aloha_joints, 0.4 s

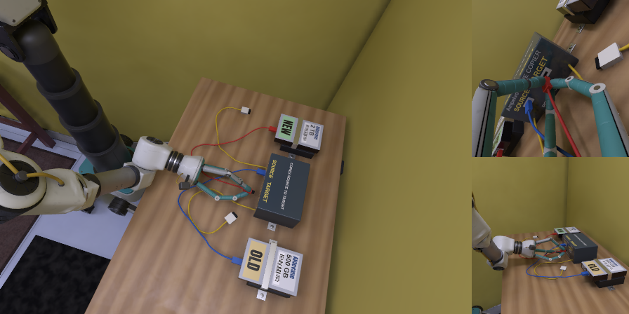R joints 52 28 -123 77 -41 -70 -41, 641 -85 44, 97 7 -24, -23 -2 -97, 2, tips 0 -15 198, 4 2 199, -4 2 198. Torso joints 523. Camera 661 -392 781, -10 47 -87, 93 35 8
[0.901, 0.481, -2.147, 1.347, -0.714, -1.221, -0.709, 0.01, 0.000, -0.015, 0.198, 0.004, 0.002, 0.199, -0.004, 0.002, 0.198, 0.523]

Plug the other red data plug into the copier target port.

[0.940, 0.509, -2.172, 1.339, -0.752, -1.122, -0.680, 0.21, 0.000, 0.010, 0.188, -0.029, -0.016, 0.179, 0.028, -0.016, 0.179, 0.523]
